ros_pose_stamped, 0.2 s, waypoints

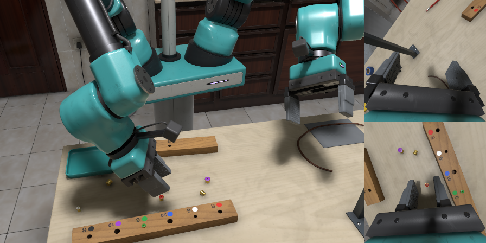R 657 -240 58, 21 51 -84, 93 -36 1, 34. L 688 76 159, 69 -34 -64, -71 -45 -54, 94. Camera 1087 -343 514, -77 27 -58, 34 94 -1
right_pose: {position: {x: 0.6566, y: -0.2400, z: 0.0582}, orientation: {x: -0.790, y: -0.543, z: -0.238, w: 0.157}}
right_gripper: {position: 0.0337}
left_pose: {position: {x: 0.6878, y: 0.0756, z: 0.1592}, orientation: {x: -0.740, y: 0.520, z: -0.421, w: 0.066}}
left_gripper: {position: 0.0940}

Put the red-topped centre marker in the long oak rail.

right_pose: {position: {x: 0.6587, y: -0.2344, z: 0.0437}, orientation: {x: -0.791, y: -0.542, z: -0.236, w: 0.160}}
right_gripper: {position: 0.0287}
left_pose: {position: {x: 0.6879, y: 0.0754, z: 0.1594}, orientation: {x: -0.740, y: 0.520, z: -0.422, w: 0.066}}
